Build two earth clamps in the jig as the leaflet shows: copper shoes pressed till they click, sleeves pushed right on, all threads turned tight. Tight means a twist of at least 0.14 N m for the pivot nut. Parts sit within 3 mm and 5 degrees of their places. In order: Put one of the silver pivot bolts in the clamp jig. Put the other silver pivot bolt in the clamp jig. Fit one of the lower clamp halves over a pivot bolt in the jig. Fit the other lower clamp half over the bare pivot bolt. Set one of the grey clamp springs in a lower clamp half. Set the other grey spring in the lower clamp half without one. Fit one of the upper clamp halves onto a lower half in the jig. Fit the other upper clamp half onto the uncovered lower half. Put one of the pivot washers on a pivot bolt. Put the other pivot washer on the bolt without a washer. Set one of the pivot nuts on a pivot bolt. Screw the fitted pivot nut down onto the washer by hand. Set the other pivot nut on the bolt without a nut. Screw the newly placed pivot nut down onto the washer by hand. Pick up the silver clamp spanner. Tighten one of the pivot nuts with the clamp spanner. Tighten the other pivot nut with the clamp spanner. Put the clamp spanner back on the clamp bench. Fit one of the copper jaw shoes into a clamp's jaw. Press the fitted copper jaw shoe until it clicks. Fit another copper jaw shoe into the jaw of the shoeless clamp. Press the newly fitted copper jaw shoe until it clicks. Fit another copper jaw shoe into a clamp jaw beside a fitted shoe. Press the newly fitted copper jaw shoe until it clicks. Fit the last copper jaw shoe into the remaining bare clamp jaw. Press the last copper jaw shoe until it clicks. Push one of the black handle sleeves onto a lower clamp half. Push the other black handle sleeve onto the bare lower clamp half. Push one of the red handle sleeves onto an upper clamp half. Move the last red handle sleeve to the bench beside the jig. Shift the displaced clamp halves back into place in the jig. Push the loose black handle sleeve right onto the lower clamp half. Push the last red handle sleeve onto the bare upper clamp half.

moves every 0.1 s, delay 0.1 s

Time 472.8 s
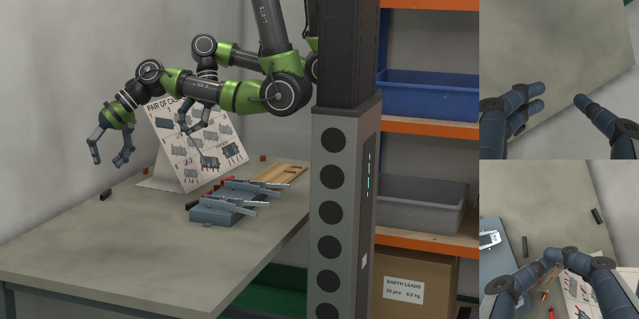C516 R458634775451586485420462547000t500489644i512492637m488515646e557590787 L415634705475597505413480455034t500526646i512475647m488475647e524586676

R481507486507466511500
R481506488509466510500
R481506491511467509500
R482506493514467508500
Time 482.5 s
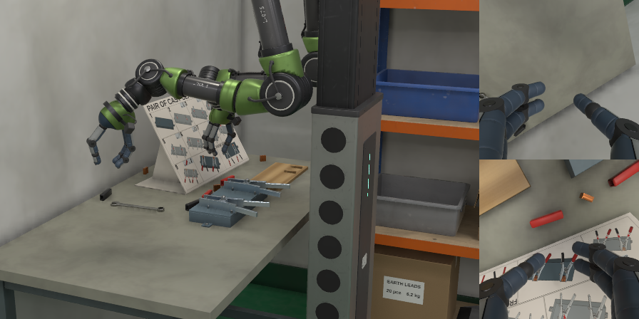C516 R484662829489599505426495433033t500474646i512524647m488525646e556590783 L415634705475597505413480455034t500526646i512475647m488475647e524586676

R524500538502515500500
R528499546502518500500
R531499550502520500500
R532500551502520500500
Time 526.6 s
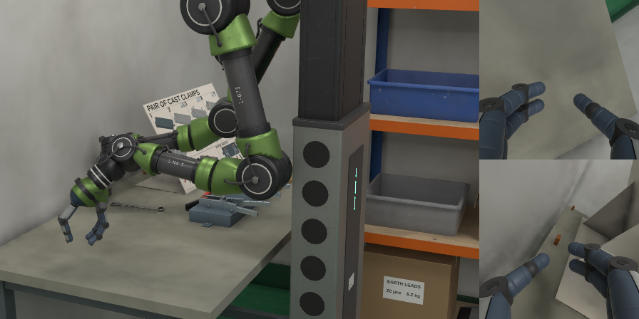C516 R412673826529530591587451488022t500480645i512519647m488519646e493621762 L402674674475597505413480455034t500526646i512475647m488475647e511625645

R510515533495500504500
R510515531495499504500
R510514528495499504500
R508511521496500503500
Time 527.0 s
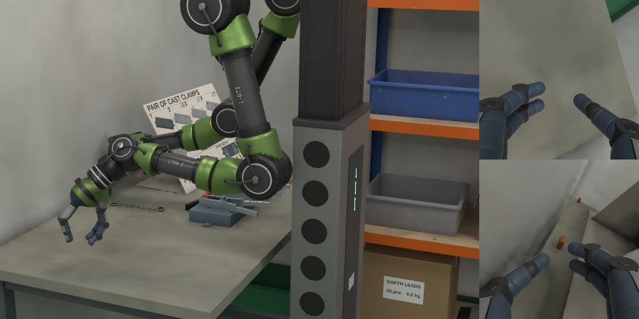C516 R415679837527537589589455491021t500480645i512519647m488519646e495622766 L402674674475597505413480455034t500526646i512475647m488475647e511625645

R505507515497500502500
R502503508
hold
hold
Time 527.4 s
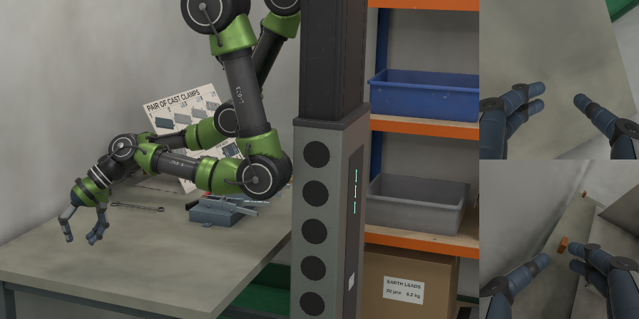C516 R417682842526541588590457494021t500481645i512519647m488519646e496622767 L402674674475597505413480455034t500526646i512475647m488475647e511625645

R500499501
hold
hold
R502499505500502501500
R504499510
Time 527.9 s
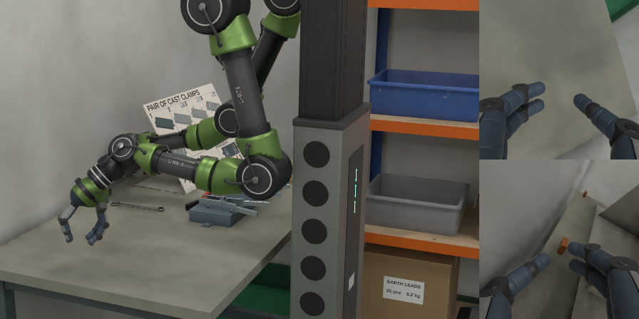C516 R417682842526541588590457494021t500481645i512519647m488519646e496622767 L402674674475597505413480455034t500526646i512475647m488475647e511625645

R506500515
R507501518
R507502519
R506503518
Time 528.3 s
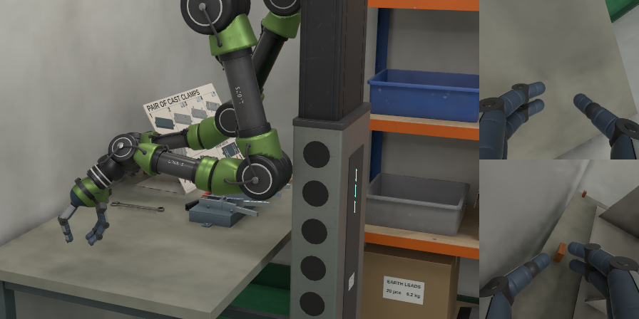C516 R420683848526541587590457493021t500481645i512519647m488519646e497622769 L402674674475597505413480455034t500526646i512475647m488475647e511625645

R505502515
R503501512
R501500508
Rt500498500
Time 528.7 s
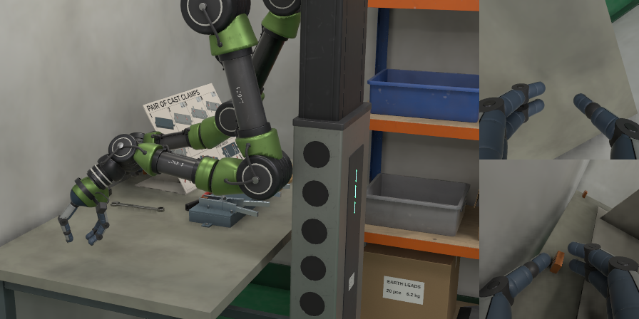C516 R422684851526541587590457493021t500481645i512519647m488519646e497622770 L402674674475597505413480455034t500526646i512475647m488475647e511625645

hold
hold
Rt500504500i500494500m500495500
hold
Rt500504500i500494500
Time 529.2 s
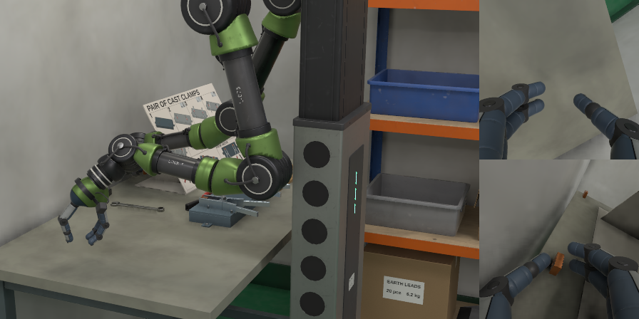C516 R421684852526541587590458493014t500484645i512515647m488516647e497622771 L402674674475597505413480455034t500526646i512475647m488475647e511625645

Rt500504500i500494500m500495500
Rt500504500i500494499m500495500
Rt500504500i500494499m500495500
Rt500504500i500494500m500495500
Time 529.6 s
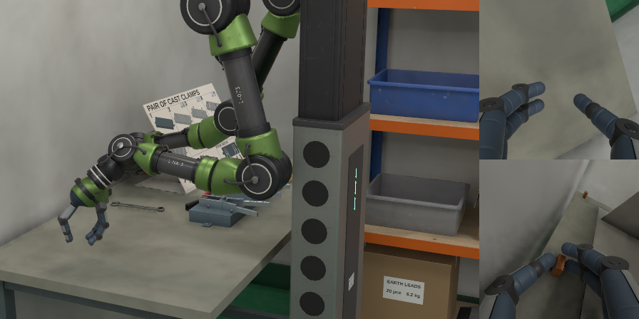C516 R421684852526541587590458493004t500489645i512509646m488511647e496621771 L402674674475597505413480455034t500526646i512475647m488475647e511625645

Rt500499500m500499500
Rt500503498i500499499m500496498
Rt500508496i500496497m500493496
Rt500513494i500494495m500490495
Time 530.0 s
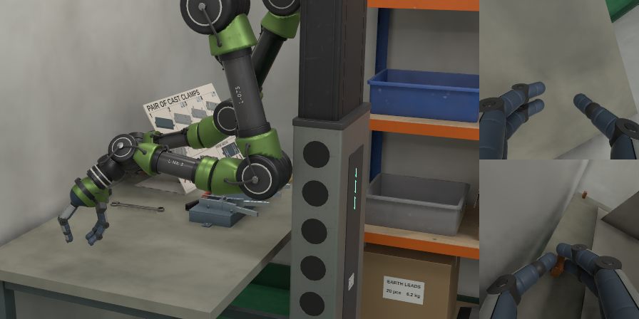C516 R421684852527541587590457492001t500489645i512505646m488510647e496621771 L402674674475597505413480455034t500526646i512475647m488475647e511625645

Rt500511495i500495497
R501498500t500509496m500489495
R501497500t500507497
R501495499m500488495
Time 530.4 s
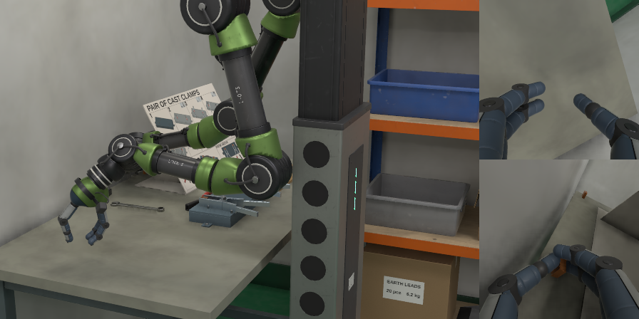C516 R421683852527541587590457492000t500493643i512502643m488511646e496621771 L402674674475597505413480455034t500526646i512475647m488475647e511625645

R501494497
R500494497
hold
R500498499
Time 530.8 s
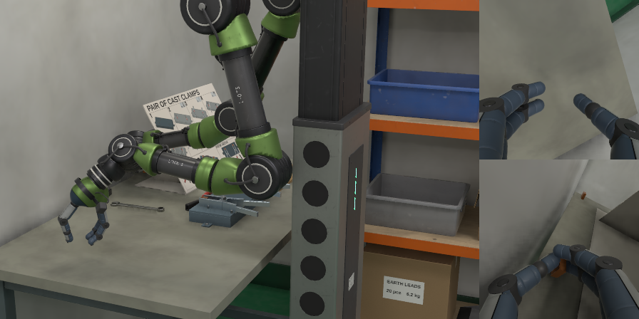C516 R421682851527541587590457492000t500492643i512502643m488511646e497622770 L402674674475597505413480455034t500526646i512475647m488475647e511625645

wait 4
R501498499
hold
hold
hold
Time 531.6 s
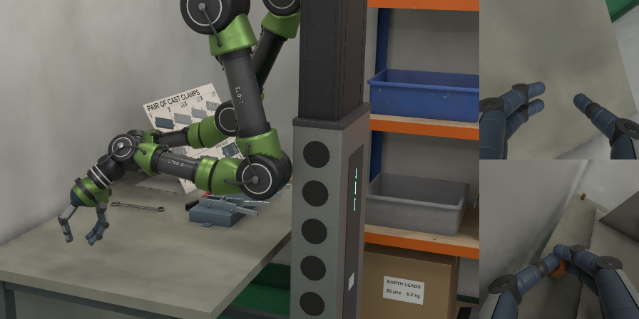C516 R421682851527541587590457492000t500492643i512502643m488511646e497622770 L402674674475597505413480455034t500526646i512475647m488475647e511625645

R499498496
R497498491
R493497481
R489495472
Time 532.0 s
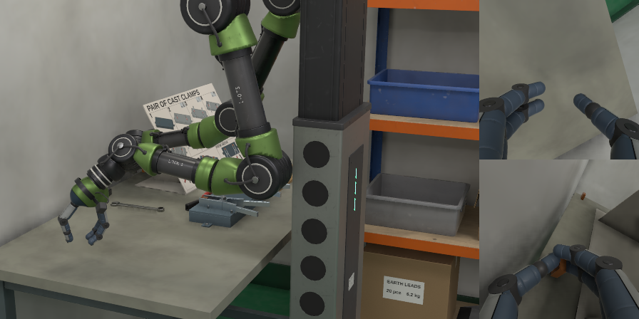C516 R420681849527541587590457492000t500492643i512502643m488511646e497622769 L402674674475597505413480455034t500526646i512475647m488475647e511625645

R486492463
R486489458
R487487455
R489486453t500506498m500487494
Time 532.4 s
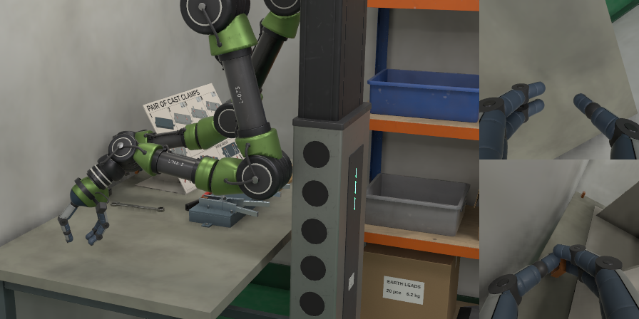C516 R415678835527541587590457492000t500492643i512502643m488511646e496622765 L402674674475597505413480455034t500526646i512475647m488475647e511625645

R489484453
R490484453
R491484457
R493486462
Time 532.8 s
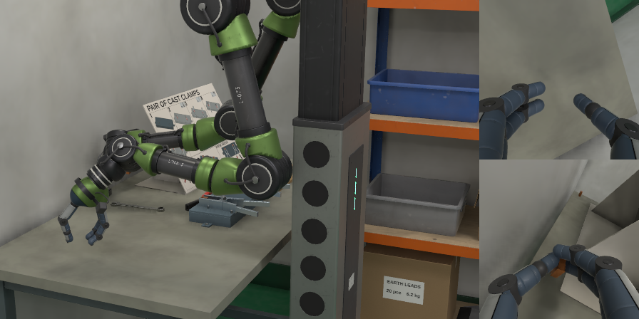C516 R410673818527541587590458492000t500492644i512502643m488510646e495622760 L402674674475597505413480455034t500526646i512475647m488475647e511625645

R497488469499498500500
R501490474497495500500
R507493471495489499500
R510496464493484498500
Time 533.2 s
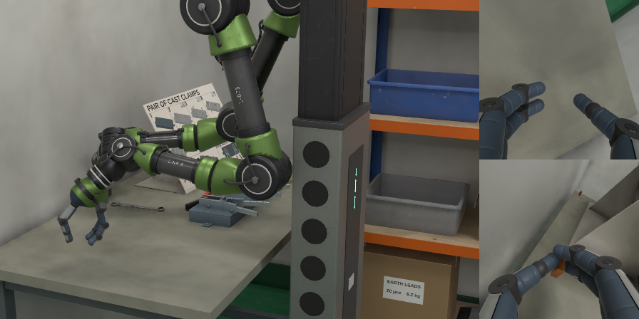C516 R410670808520544587590457501000t500492644i512502643m488510646e499624757 L402674674475597505413480455034t500526646i512475647m488475647e511625645

R512498456492480498500
R513499453493478498500
R513499452494477498500
R513500452495477499500
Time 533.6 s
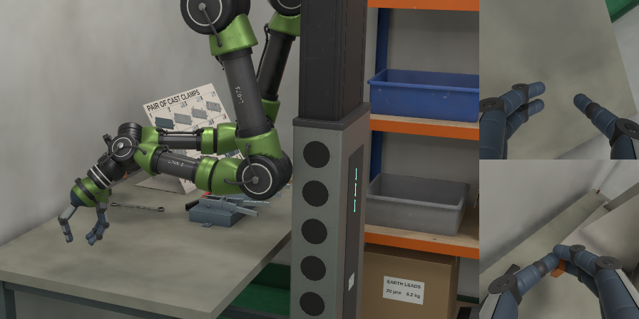C516 R413670794501551586586456525000t500492644i512502643m488510646e513628755 L402674674475597505413480455034t500526646i512475647m488475647e511625645

R513500452497476499500
R513500452499476499500
R513499453500476500500
R513499453502476500500
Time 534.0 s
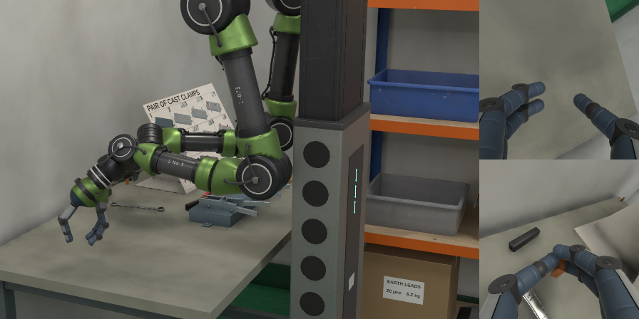C516 R416670775475553581574456551000t500492644i512502643m488510646e527629755 L402674674475597505413480455034t500526646i512475647m488475647e511625645

R513500453503476500500
R513500452505476501500
R513501453506477501500
R513501454508478502500
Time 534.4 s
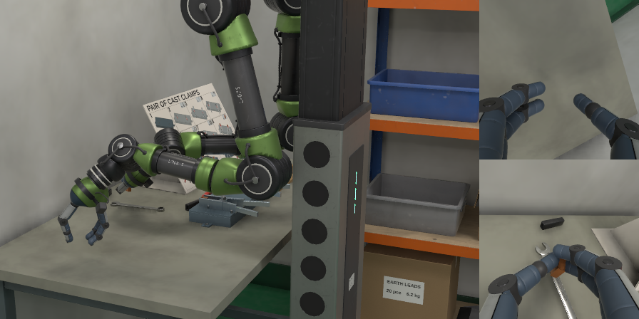C516 R420670758452547574557453567000t500492644i512502643m488510646e536629758 L402674674475597505413480455034t500526646i512475647m488475647e510625645

R511501462507482502500
R508502471506486502500
R505506483
R502510492
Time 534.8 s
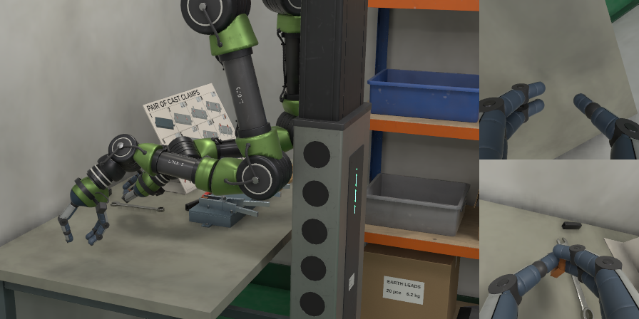C516 R422671749441542569547449572000t500492644i512502643m488510646e540629760 L402674674475597505413480455034t500526646i512475647m488475647e510625645

R501509497501499500500
hold
hold
hold
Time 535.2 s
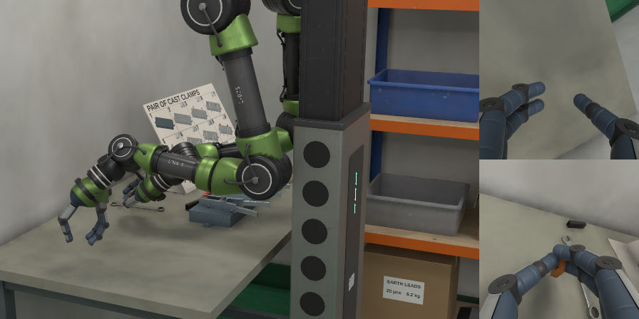C516 R422673748440541569547448572000t500492644i512502643m488510646e540629760 L402674674475597505413480455034t500526646i512475647m488475647e511625645

hold
R501503501
R501507501
R501512500
R500515500
R500517500
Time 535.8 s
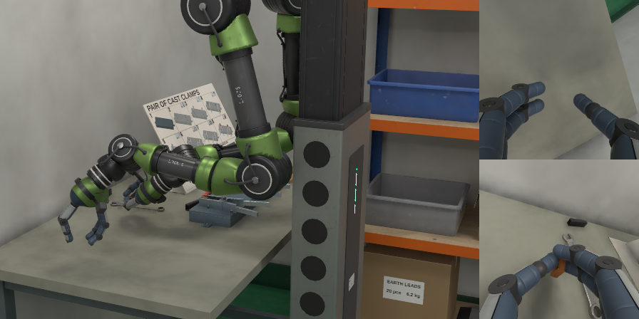C516 R421676748440541569547448572000t500492644i512502643m488510646e539629760 L402674674475597505413480455034t500526646i512475647m488475647e511625645

R501518500
R501516500
R501512500
R501508500
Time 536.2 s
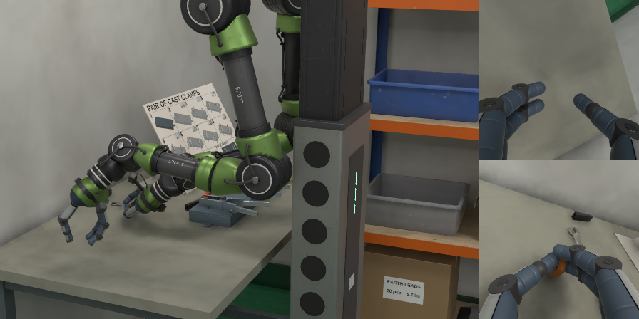C516 R421682749441541569547448571000t500492644i512502643m488510646e538629760 L402674674475597505413480455034t500526646i512475647m488475647e511625645

R501506500
hold
R501502500
hold
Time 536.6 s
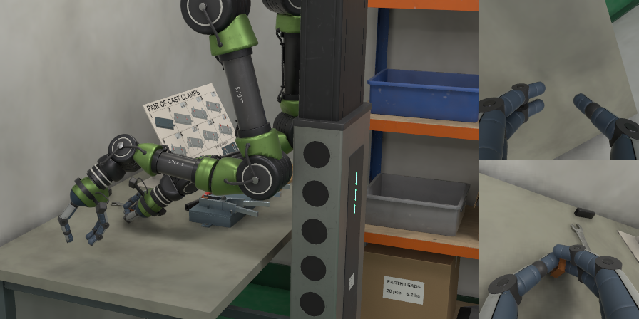C516 R421684749440541569547448572000t500492644i512502643m488510646e538629759 L402674674475597505413480455034t500526646i512475647m488475647e511625645

hold
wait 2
R501500500t500505498m500490496
Rt500502500i500499500m500497499
Rt500499500i500501500m500501500
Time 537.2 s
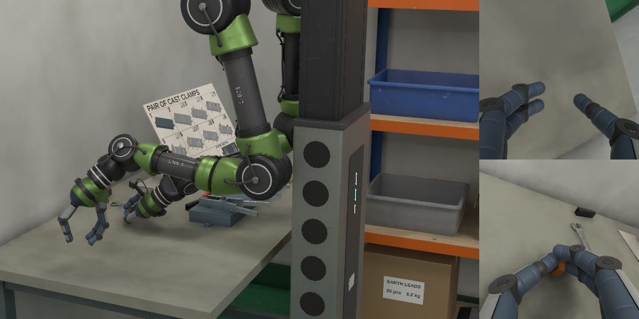C516 R422684749440541569547448572000t500491644i512502643m488510646e538629759 L402674674475597505413480455034t500526646i512475647m488475647e511625645

Rt500498500i500502500m500502500
Rt500497500i500504500m500503500
Rt500496500i500505500m500504500
Rt500492500i500511502m500506500
